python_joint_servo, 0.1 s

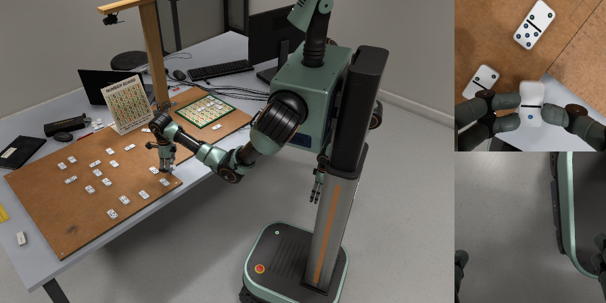R joints -46 10 78 14 -31 -89, 3 -309 447, 0 0 -100, 9 100 0, 126, tips 0 -75 146, 12 74 147, -12 74 147. L joints 26 -10 85 -5 -110 107, 547 157 789, 2 -7 -100, 25 -97 7, 18, tips 0 18 129, 12 -16 130, -12 -16 130. Torso joints 656. Base. Camera -186 1028 1793, 36 -68 -64, -89 -45 -3
right.servo_j([-0.808, 0.174, 1.354, 0.237, -0.549, -1.560])
right.gripper.move(0.126)
right.move_thumb(0.000, -0.075, 0.146)
right.move_index(0.012, 0.074, 0.147)
right.move_middle(-0.012, 0.074, 0.147)
left.servo_j([0.458, -0.170, 1.488, -0.089, -1.921, 1.866])
left.gripper.move(0.018)
left.move_thumb(0.000, 0.018, 0.129)
left.move_index(0.012, -0.016, 0.130)
left.move_middle(-0.012, -0.016, 0.130)
torso.move(0.656)
base.move(0.000, 0.000, 0.000)

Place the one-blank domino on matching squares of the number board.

right.servo_j([-0.805, 0.176, 1.351, 0.243, -0.550, -1.564])
left.servo_j([0.461, -0.173, 1.481, -0.093, -1.919, 1.865])
left.gripper.move(0.003)
left.move_thumb(0.000, 0.015, 0.127)
left.move_index(0.012, -0.014, 0.129)
left.move_middle(-0.012, -0.014, 0.129)
base.move(0.006, -0.008, -0.036)
